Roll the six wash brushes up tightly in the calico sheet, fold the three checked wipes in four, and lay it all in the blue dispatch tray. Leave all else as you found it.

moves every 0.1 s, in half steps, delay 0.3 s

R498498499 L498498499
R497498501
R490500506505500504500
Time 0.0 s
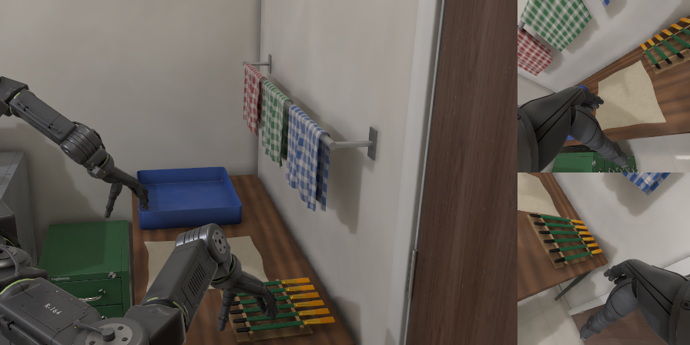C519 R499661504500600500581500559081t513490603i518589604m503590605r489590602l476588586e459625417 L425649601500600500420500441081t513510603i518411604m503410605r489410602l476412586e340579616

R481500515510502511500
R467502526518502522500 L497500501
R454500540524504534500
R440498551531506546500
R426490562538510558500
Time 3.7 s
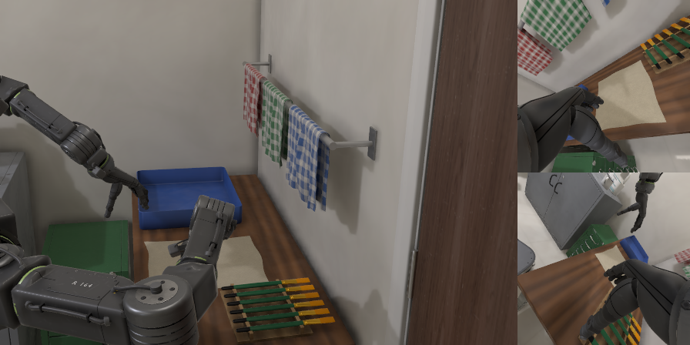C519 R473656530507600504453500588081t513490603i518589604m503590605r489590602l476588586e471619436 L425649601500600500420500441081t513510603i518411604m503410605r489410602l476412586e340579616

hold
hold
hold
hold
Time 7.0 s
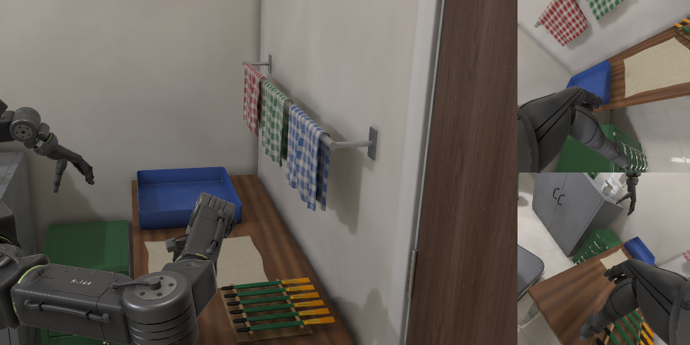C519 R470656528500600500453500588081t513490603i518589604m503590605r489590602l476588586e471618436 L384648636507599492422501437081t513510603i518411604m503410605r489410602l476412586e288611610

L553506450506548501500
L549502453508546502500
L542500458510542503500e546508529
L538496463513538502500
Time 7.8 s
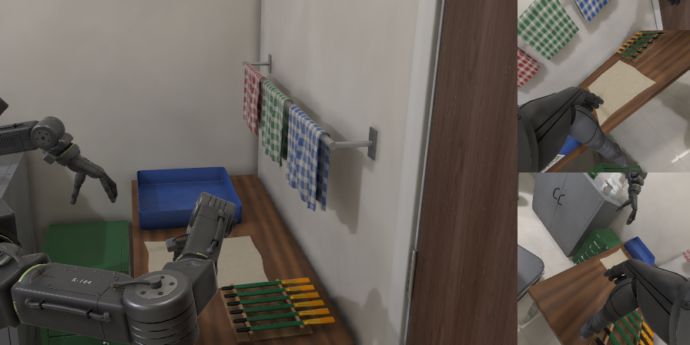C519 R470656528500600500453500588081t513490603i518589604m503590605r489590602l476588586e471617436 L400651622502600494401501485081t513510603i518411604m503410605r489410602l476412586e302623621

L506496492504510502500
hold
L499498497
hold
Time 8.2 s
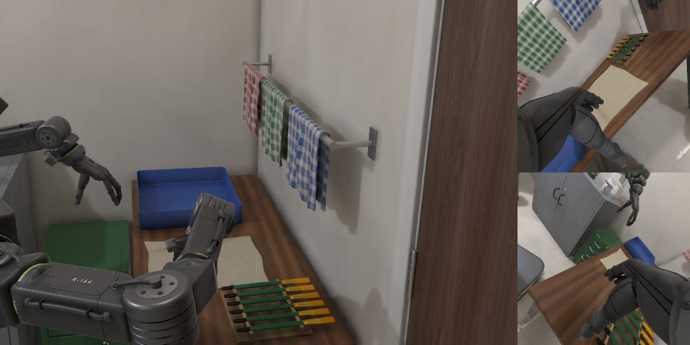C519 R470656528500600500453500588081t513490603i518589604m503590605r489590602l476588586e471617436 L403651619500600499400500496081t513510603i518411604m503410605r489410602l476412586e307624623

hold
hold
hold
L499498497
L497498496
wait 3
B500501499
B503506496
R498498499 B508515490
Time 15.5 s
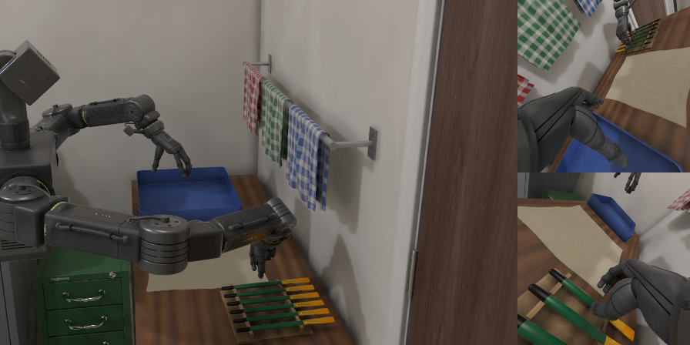C519 R506680586500600500477500597025t513520604i520558605m505558605r492534555l482533550e460629514 L441651677500600500406500533081t513510603i518411604m503410605r489410602l476412586e353625714

hold
hold
hold
hold
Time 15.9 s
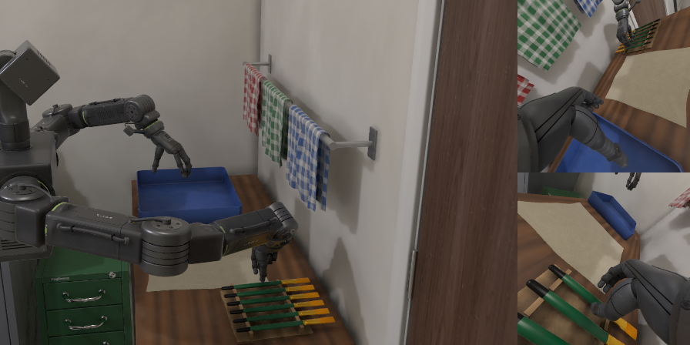C519 R507683586500600500477500597026t513520604i520559605m505559605r492533555l482533550e461630514 L441651677500600500406500533081t513510603i518411604m503410605r489410602l476412586e353625714

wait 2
R497502496
R499506497t500502500i500498500m500498500
R499512497500498500500t500504500i500499500
R498518499t501513497i500495499m500494498r500501498l500500498e504502511
R498522499t500502500i500499500m500499500r500501500l501500500e499502506
R498524499t500508498i500495499m500496499r500500499l501500499e499508506
R497522496t499494502i500501501m500502501r500500501l500500501
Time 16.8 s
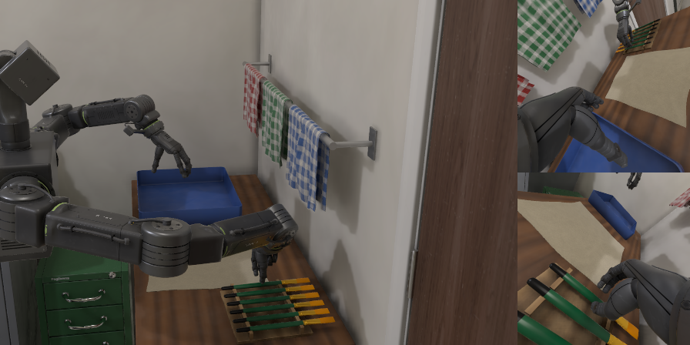C519 R507684586500600500477500597019t513525604i520556605m505556605r492534555l482533550e461631515 L441651676500600500406500533081t513510603i518411604m503410605r489410602l476412586e353625714

R499518497i500502501
R498512499
R498508499t500497500
R498504499
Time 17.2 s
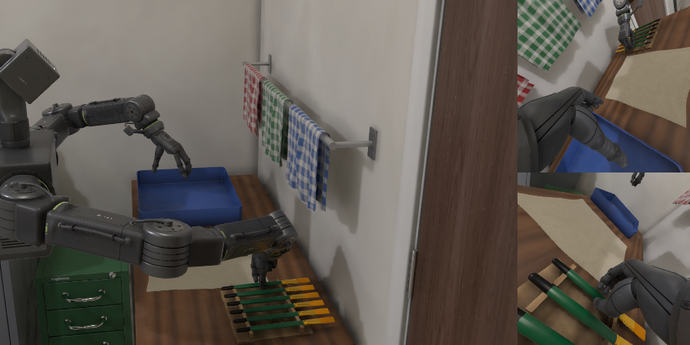C519 R507688586500600500476500597016t513527604i520555605m505555605r492534555l482533550e461632515 L441651676500600500406500533081t513510603i518411604m503410605r489410602l476412586e353624714

hold
hold
hold
Rt500505500i500494500m500495500
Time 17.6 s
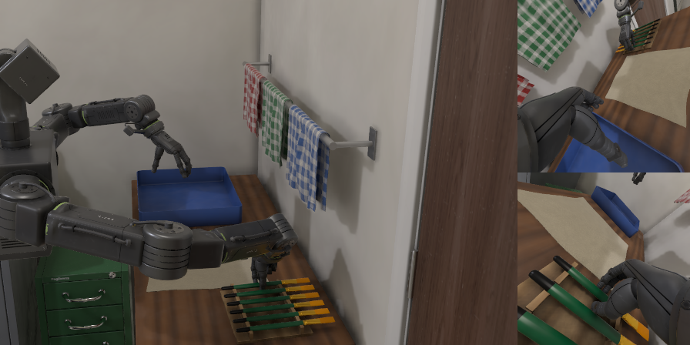C519 R507689586500600500476500597022t512522604i520557606m505556605r492534555l482533550e461633516 L441651677500600500406500533081t513510603i518411604m503410605r489410602l476412586e353624714

hold
Rt500505500i500494500m500495500
Rt500504500i500495500m500495500
Rt500504500i500499499m500501500
Rt500503499i500497499m500499499
Rt501509497i499493498m500495498r500500499l500500499
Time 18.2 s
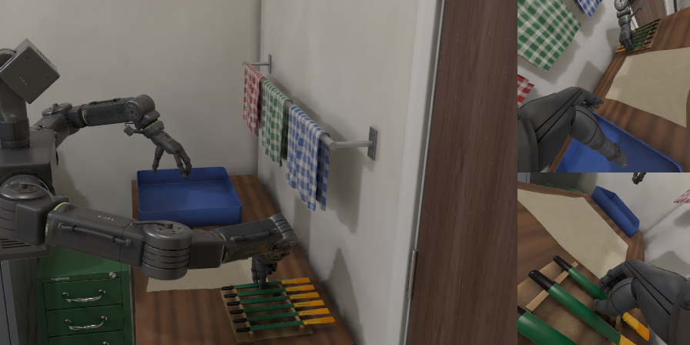C519 R507689586500600500476500597013t513527604i520552606m505552605r492534555l482533550e461633516 L441651677500600500406500533081t513510603i518411604m503410605r489410602l476412586e353624714

Rt502515494i498490497m499491496r500500497l501500498
Rt502515494i498491497m499492497
Rt501510496l501500498
Rr500500498l500500498
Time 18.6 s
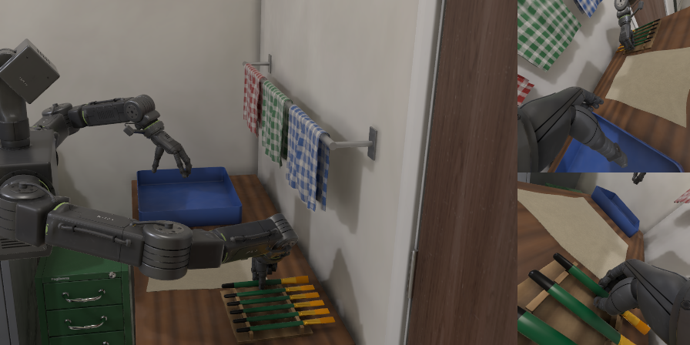C519 R507689586500600500476500597005t513531604i520548605m505550605r492534555l482533550e461633516 L441651676500600500406500533081t513510603i518411604m503410605r489410602l476412586e353624714

Rt500495503i501498501m501501503r500500503l500500502
Rt500496503m501500503
Rt500498503m501499502
Rt500502501i500498500m500497500
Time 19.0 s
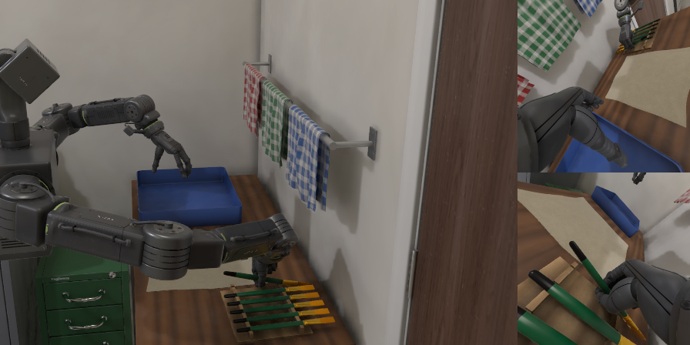C519 R507689586500600500476500597000t513538601i519544604m504544603r492534552l483533547e460633516 L441651676500600500406500533081t513510603i518411604m503410605r489410602l476412586e353624714

R498496499t500505499i499496499m500497499
R498492499t501512495i498492497m499494497r500500498l500500498
R498484499t502518492i497489496m499491495
R496478498r500500497
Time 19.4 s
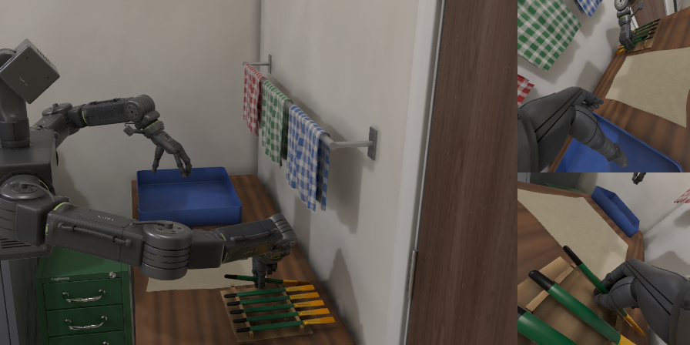C519 R507689586500600500476500597000t513534605i520543606m505543606r492534556l482533550e461633516 L441651676500600500406500533081t513510603i518411604m503410605r489410602l476412586e353624714

R496472498l501500498
R498468499r499500498
R498466499r499500498l500500498
R498468499r500500498l500500498
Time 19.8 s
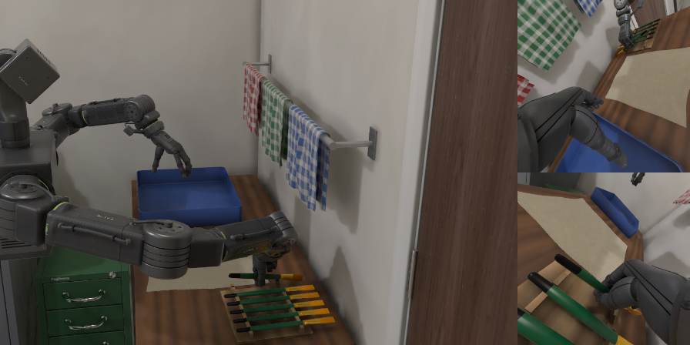C519 R507688586500600500476500597000t513537604i520541605m505541604r492534553l482533548e461632515 L441651676500600500406500533081t513510603i518411604m503410605r489410602l476412586e353624714

R498476499i497490496r500500498
R498484499r500500498l500500498
Rr500500498
Rt502516493m499492496r500501498l500501499
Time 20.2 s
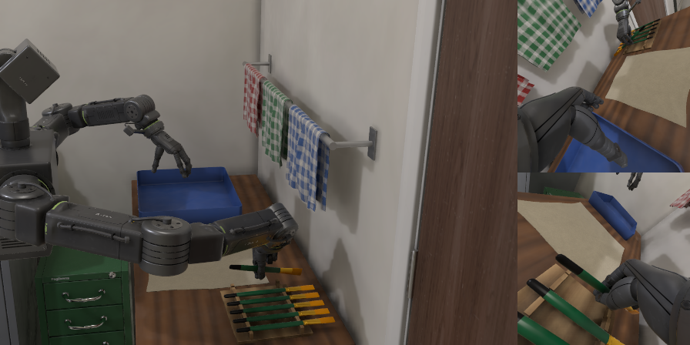C519 R507683586500600500476500597000t513537604i520541605m506541604r492534551l482533546e461630515 L441651677500600500406500533081t513510603i518411604m503410605r489410602l476412586e353624714

Rl500501499
Rt502517493
Rt501517493r500501499l500501499
R498498499
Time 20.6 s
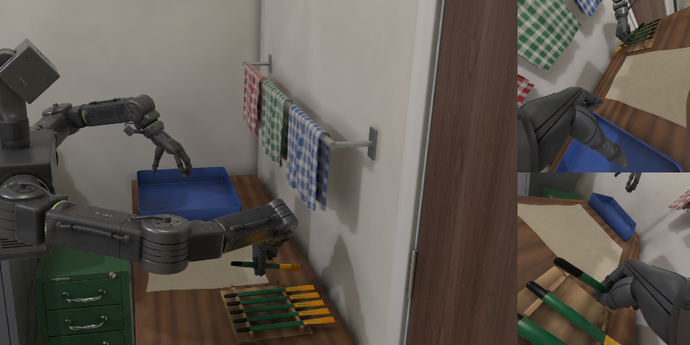C519 R507681586500600500476500597000t513537604i522540605m506540604r492534548l482533544e461629515 L441651677500600500406500533081t513510603i518411604m503410605r489410602l476412586e353624714

R496498500501502498500t501518492i495491496
R493496501501506498500r499501500
R487492505499512497500
R478488509499518497500
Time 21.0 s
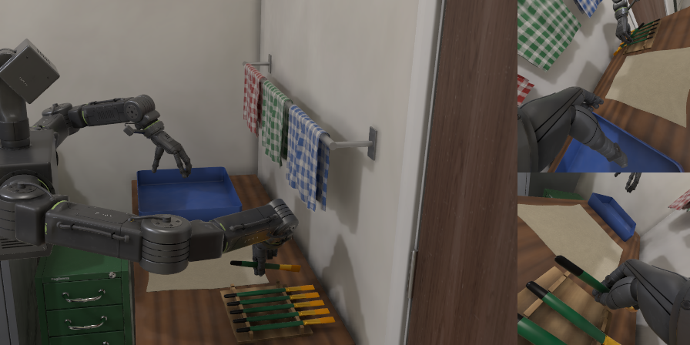C519 R507681586500600500476500597000t513536604i522540605m506540604r492535547l482535543e461629515 L441651676500600500406500533081t513510603i518411604m503410605r489410602l476412586e353624714

R469484514499526497500e492474472
R463480518500532496500
R460478518500536496500
R457476519500538496500
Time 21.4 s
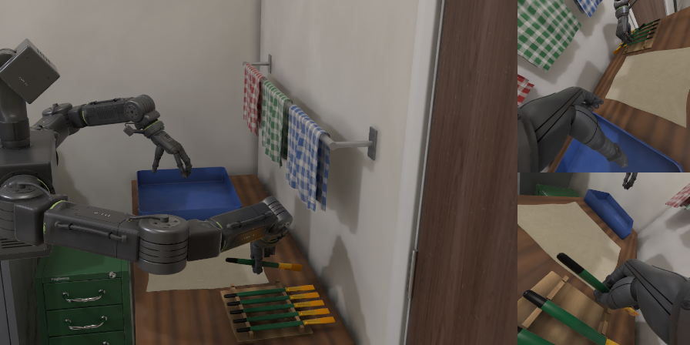C519 R505680587501600499483501599000t513536604i520541605m506540604r491536547l482535543e460628512 L441651676500600500406500533081t513510603i518411604m503410605r489410602l476412586e353624714

R455478520502540496500
R454478522502540496500t502518493
R454478522502540496500
R456480523500538496500
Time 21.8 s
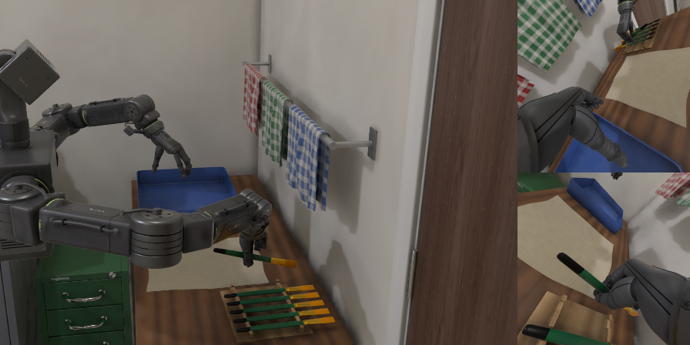C519 R499676590504600498504502600000t513536604i520541605m506540604r491536547l482535543e458623507 L441651676500600500406500533081t513510603i518411604m503410605r489410602l476412586e353624714

R455484525500540496500
R456490528499540497500t501518492
R456498532497542496500e508472528
R458502533497544496500e512476539
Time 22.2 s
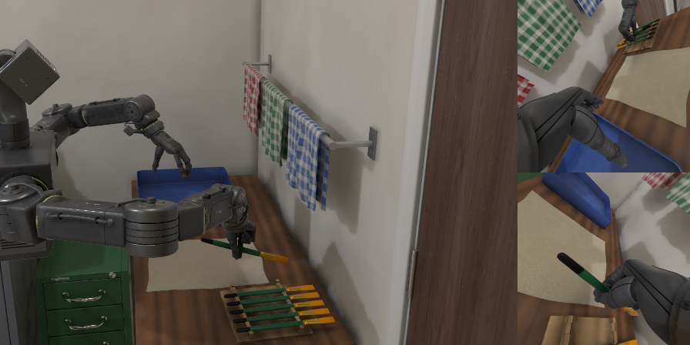C519 R492673594506600497526501597000t513536605i520541605m506540604r491536547l482535543e457617505 L441651676500600500406500533081t513510603i518411604m503410605r489410602l476412586e353624714

R457506535497544496500e515482547
R458506536497544496500
R458506536496544498500
R458506536496546498500
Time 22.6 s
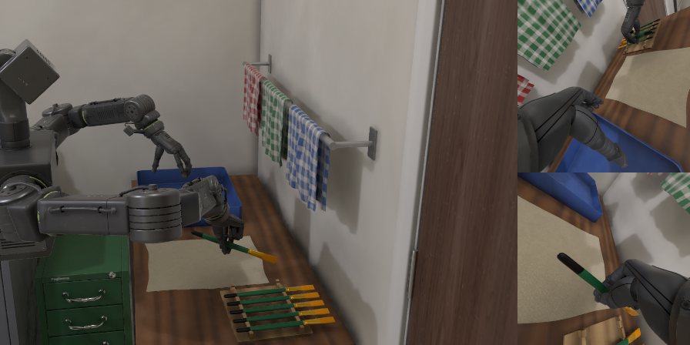C519 R485673599507600494548502588000t513536604i520541605m506540604r491536547l482535543e457612508 L441651677500600500406500533081t513510603i518411604m503410605r489410602l476412586e353624714

R457506535496546498500
R457506535497546496500e514490578
R457506535497544496500e508476590
R457506535495544496500e502464597
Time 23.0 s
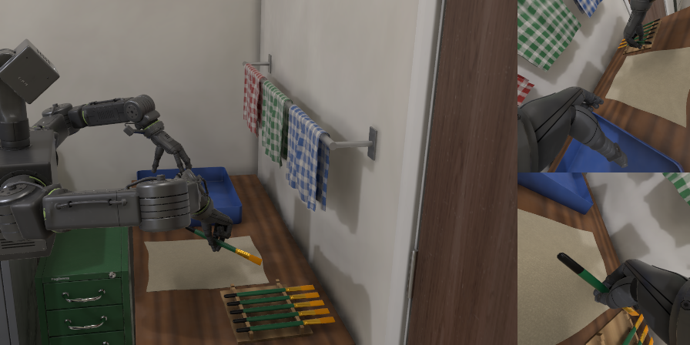C519 R478674605506599490568503573000t513536604i520541605m506540604r491536547l482535543e460610517 L441651677500600500406500533081t513510603i518411604m503410605r489410602l476412586e353624714

R457506535495544496500e496460600
R458506533495544497500e489460606
R458508533496544498500e482462607
R459506534496544498500e475464608
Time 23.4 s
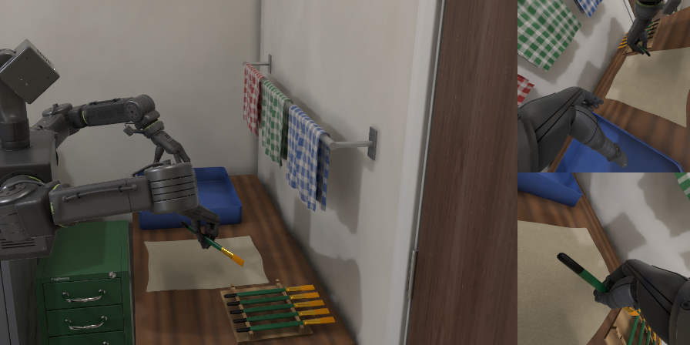C519 R471675611505599486584503554000t513536604i520541605m506540604r491536547l482535543e462607531 L441651677500600500406500533081t513510603i518411604m503410605r489410602l476412586e353624714

R458508533497544496500t500518492e469468605
R459506534495544496500e463468604
R460506532495544496500e454466604
R459506534496544498500e446466603
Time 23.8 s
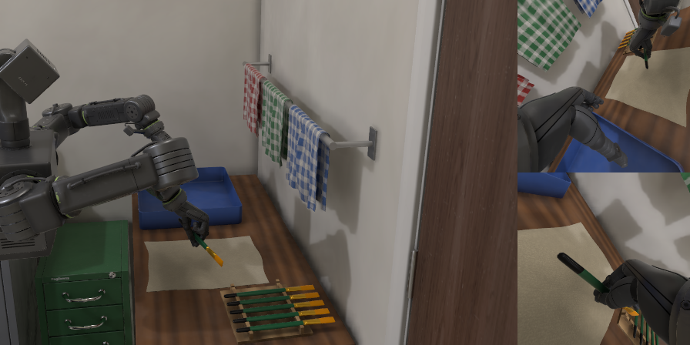C519 R464677617503599483595503531000t513536604i520541605m506540604r491536547l482535543e460601548 L441651677500600500406500533081t513510603i518411604m503410605r489410602l476412586e353624714

R460508532496542498500e442472597
R462510528496538498500e445484587
R469516523496532498500e455496570
R479524516499524497500e470510552
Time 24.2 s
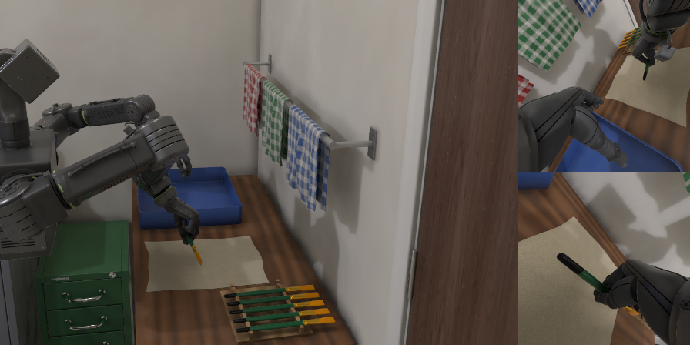C519 R458678622500598480600502506000t513536604i520541605m506540604r491536547l482535543e453595565 L441651677500600500406500533081t513510603i518411604m503410605r489410602l476412586e353624714

R487532509
R492538503500506500500
R496540500500502500500
R498538499e507536512
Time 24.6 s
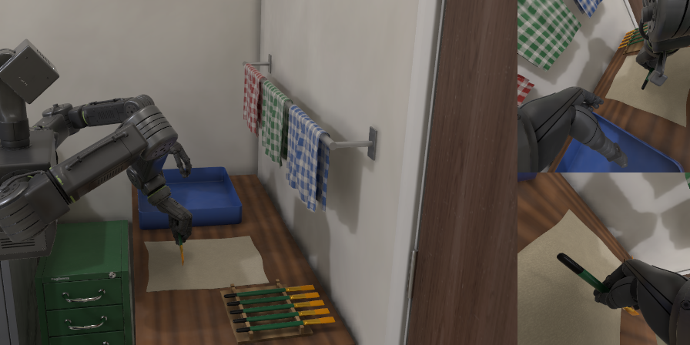C519 R453681626497598479599500488000t513536604i520541605m506540604r491536547l482535543e445593577 L441651677500600500406500533081t513510603i518411604m503410605r489410602l476412586e353624714

R498532499e507532508
R499522497e507524503
R499514497
hold
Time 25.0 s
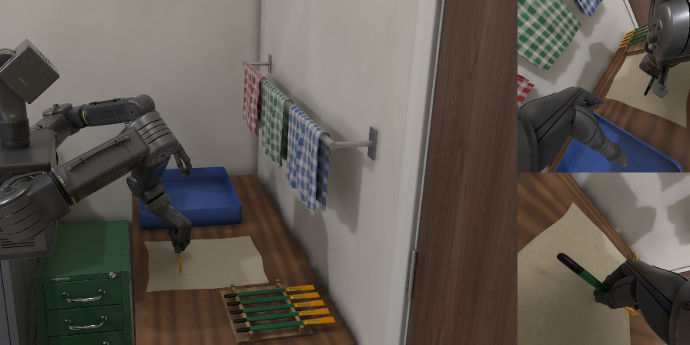C519 R453688627497598479599500486000t513536604i520541605m506540604r491536547l482535543e445598580 L441651677500600500406500533081t513510603i518411604m503410605r489410602l476412586e353624714

hold
Ri497491496
hold
Ri498490496
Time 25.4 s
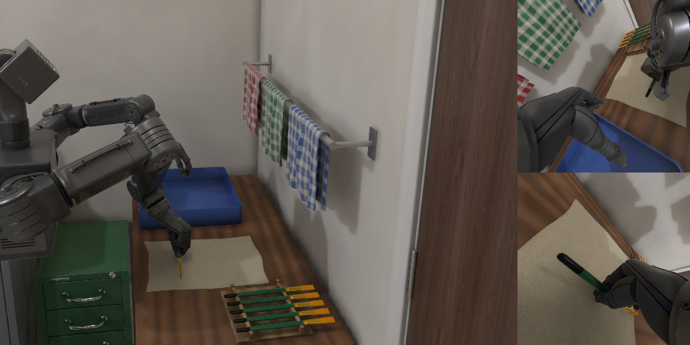C519 R453690627497598479599500487000t513536604i520541605m506540604r491536547l482535543e446601581 L441651677500600500406500533081t513510603i518411604m503410605r489410602l476412586e353624714

Rt499517492i498489495
R499502497t499517493
R499504497i496492497m498492496
R499506497
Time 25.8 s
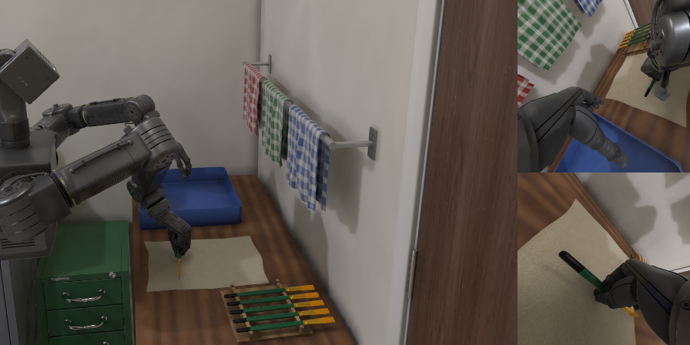C519 R453690627497598479599500487000t513537604i521541605m506540604r491536547l482535543e446601581 L441651677500600500406500533081t513510603i518411604m503410605r489410602l476412586e353624714

R499506497i497491496
R499506497i496489496
R498506499
R498508499
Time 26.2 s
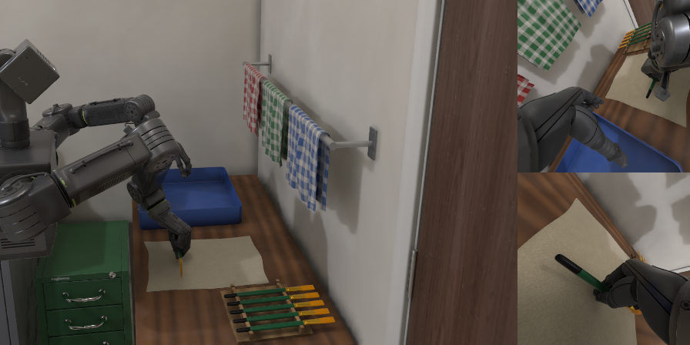C519 R453691627497598479599500487000t512538604i521541605m504539605r491536547l482535543e446602581 L441651677500600500406500533081t513510603i518411604m503410605r489410602l476412586e353624714

R498508499t501516493
R499508497
R499508497t503517493
R499498497
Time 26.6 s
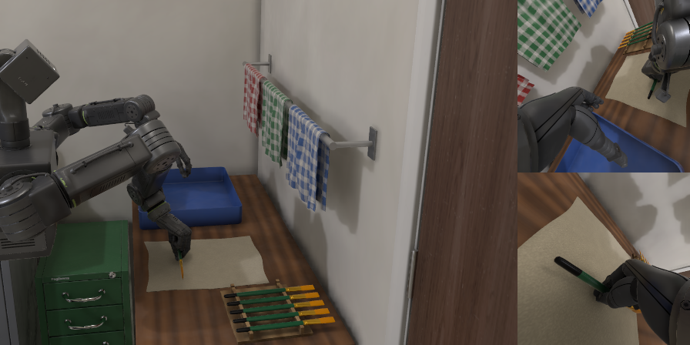C519 R453693627497598479599500487000t512538604i520541605m504539605r491536547l482535543e446602581 L441651677500600500406500533081t513510603i518411604m503410605r489410602l476412586e353624714

hold
hold
hold
hold
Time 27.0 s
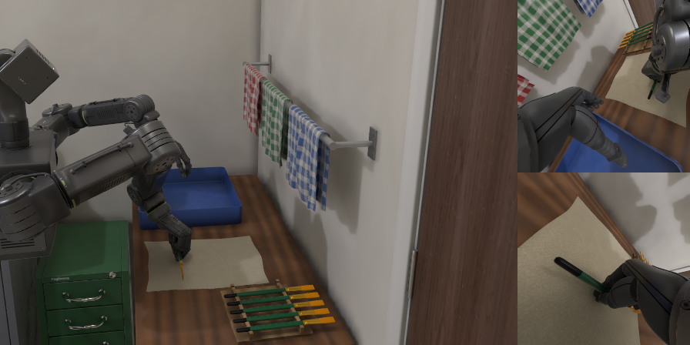C519 R453693627497598479599500487000t512537604i519540605m504539604r491536547l482535543e446603581 L441651677500600500406500533081t513510603i518411604m503410605r489410602l476412586e353624714

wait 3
Rt502512495i499494498m501497498r500500501l500500501
R497498496501500498500t501504498i500501500m501501499r501498503l500499502
Rt501493500i500506500m501510501r501498507l501498506
Rt500498500i501506501m500504501l501499504
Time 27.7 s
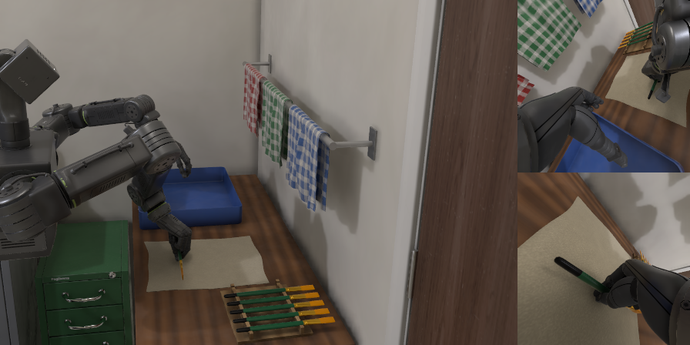C519 R453693627497598479599500487000t512537604i519540605m504539604r491536547l482535543e446603581 L441651677500600500406500533081t513510603i518411604m503410605r489410602l476412586e353624714

Rt500493501i500510500m500508501
Rt500490500i500515499m500509500r500500502l500500501
Rt500491500i499515498l500499502
Ri499510499
